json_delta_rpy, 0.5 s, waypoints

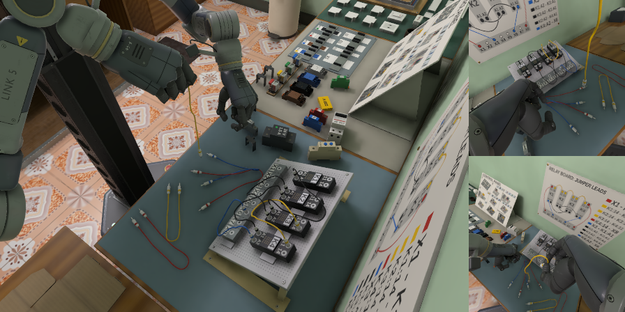R 398 -30 360, -9 34 -94, 97 26 1, 0, tips 18 39 107, 20 50 108, 6 45 63, -10 43 56, -22 42 51. L 399 103 132, -9 -35 -93, -97 26 -1, 9, tips 18 -30 106, 17 -64 108, 6 -43 74, -10 -41 66, -21 -39 60. Base. Camera 746 -315 734, -37 46 -80, 82 58 -5

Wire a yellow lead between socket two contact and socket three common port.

{"right": {"position": {"x": 0.3, "y": -0.7, "z": -0.1}, "thumb": {"thumb_x": 0.8, "thumb_y": 10.4, "thumb_z": -5.9}, "index": {"index_x": 1.8, "index_y": -9.3, "index_z": -6.8}, "middle": {"middle_x": 0.0, "middle_y": 0.0, "middle_z": -0.1}, "ring": {"ring_x": -0.3, "ring_y": -0.5, "ring_z": -0.4}, "little": {"little_x": 0.7, "little_y": -0.8, "little_z": 0.7}}, "left": {"position": {"x": -6.4, "y": -110.7, "z": 15.2}, "rotation": {"roll": -2.2, "pitch": -2.2, "yaw": -0.1}, "thumb": {"thumb_x": 0.0, "thumb_y": 0.1, "thumb_z": 0.9}, "index": {"index_x": -0.1, "index_y": 0.2, "index_z": -0.1}, "middle": {"middle_x": 0.0, "middle_y": -0.1, "middle_z": 0.2}, "ring": {"ring_x": 0.0, "ring_y": -0.1, "ring_z": 0.0}, "little": {"little_x": 0.3, "little_y": 0.1, "little_z": 0.1}}, "base": {"forward": -0.1, "left": 0.0, "turn_left": 0.0}}
